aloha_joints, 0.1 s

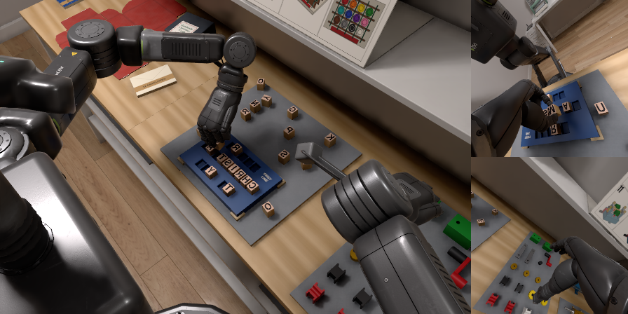R joints 132 59 -111 128 -103 74 -109, 434 -211 1032, 0 0 -100, 100 0 0, 96, tips 15 -12 123, 21 106 124, 4 106 125, -13 107 122, -28 104 102. L joints 88 42 -92 85 117 -104 -122, 417 228 865, 0 -1 -100, 97 24 0, 9, tips 15 -30 124, 15 -63 126, 7 -45 63, -10 -43 56, -22 -42 51. Torso joints 249. Base. Camera 115 -338 1612, 32 52 -79, 77 -63 -11
[1.534, 0.739, -1.599, 1.479, 2.041, -1.810, -2.126, 0.09, 0.015, -0.030, 0.124, 0.015, -0.063, 0.126, 0.007, -0.045, 0.063, -0.010, -0.043, 0.056, -0.022, -0.042, 0.051, 2.297, 1.022, -1.938, 2.235, -1.802, 1.286, -1.896, 1.00, 0.015, -0.012, 0.123, 0.021, 0.106, 0.124, 0.004, 0.106, 0.125, -0.013, 0.107, 0.122, -0.028, 0.104, 0.102, 0.249, 0.000, 0.000, 0.000]

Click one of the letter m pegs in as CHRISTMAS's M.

[1.547, 0.709, -1.629, 1.515, 1.995, -1.862, -2.240, 0.00, 0.016, -0.039, 0.122, 0.016, -0.055, 0.123, 0.007, -0.045, 0.063, -0.010, -0.043, 0.056, -0.021, -0.041, 0.052, 2.294, 1.021, -1.939, 2.235, -1.804, 1.284, -1.895, 1.00, 0.015, -0.012, 0.123, 0.021, 0.106, 0.124, 0.004, 0.106, 0.125, -0.013, 0.107, 0.122, -0.028, 0.104, 0.102, 0.250, 0.000, 0.000, 0.000]
